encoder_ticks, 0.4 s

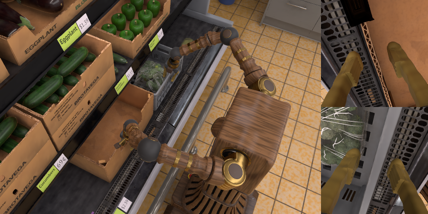R joints 114 40 36 84 -69 -49 122, 555 -337 149, 15 0 -99, -99 1 -15, 40. L joints 108 18 38 83 -70 -43 142, 551 167 104, 14 0 -99, 99 -1 14, 37. Torso joints 322. Camera 112 780 1493, 23 -54 -81, -89 -45 4
3346,2500,2463,3002,1258,1490,3433,40,3276,2249,2477,2997,1254,1559,3666,37,322

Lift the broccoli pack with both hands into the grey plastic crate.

3456,2535,2447,3082,1268,1434,3448,60,3379,2285,2488,3090,1274,1516,3674,60,322
